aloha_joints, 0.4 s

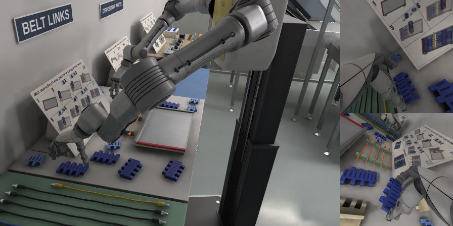R joints 30 74 -71 105 76 -17 -18, 508 -379 60, 1 1 -100, 62 78 1, 96, tips 10 -5 134, 26 108 136, 7 106 135, -11 47 60. L joints 62 45 -108 87 9 -33 101, 667 171 57, 2 0 -100, -96 27 -2, 104, tips 9 10 133, 26 -112 135, 6 -113 135, -11 -43 72. Torso joints 940. Base. Camera 429 1035 729, -12 -87 -48, -99 10 6
[1.081, 0.783, -1.891, 1.519, 0.150, -0.574, 1.769, 1.00, 0.009, 0.010, 0.133, 0.026, -0.112, 0.135, 0.006, -0.113, 0.135, -0.011, -0.043, 0.072, 0.516, 1.295, -1.246, 1.841, 1.324, -0.296, -0.312, 0.92, 0.010, -0.005, 0.134, 0.026, 0.108, 0.136, 0.007, 0.106, 0.135, -0.011, 0.047, 0.060, 0.940, 0.000, 0.000, 0.000]

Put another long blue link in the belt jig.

[1.080, 0.783, -1.891, 1.516, 0.149, -0.572, 1.769, 1.00, 0.009, 0.010, 0.133, 0.026, -0.112, 0.135, 0.006, -0.113, 0.135, -0.011, -0.043, 0.072, 0.088, 1.043, -0.824, 2.047, 0.461, -0.654, 0.439, 0.78, 0.008, 0.006, 0.135, 0.026, 0.107, 0.137, 0.006, 0.099, 0.135, -0.011, 0.047, 0.060, 0.940, 0.000, 0.000, 0.000]
